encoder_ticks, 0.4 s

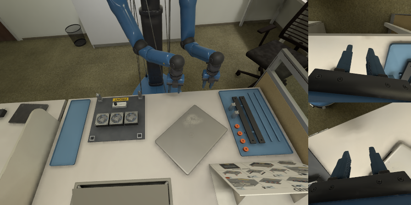R joints -38 30 80 0 -110 48, 492 105 864, -1 -1 -100, 18 98 -1, 44. L joints 17 6 107 0 -113 -29, 444 329 822, 0 0 -100, 20 98 0, 34. Torso joints 647. Base. Camera 1074 -9 1598, -56 -2 -83, 5 100 -6
1615,2388,2956,2045,793,2598,44,2246,2115,3270,2049,761,1721,34,647,0,0,2048

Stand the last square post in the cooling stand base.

1569,2464,2821,2050,859,2658,44,2244,2114,3271,2047,761,1723,34,647,0,0,2048
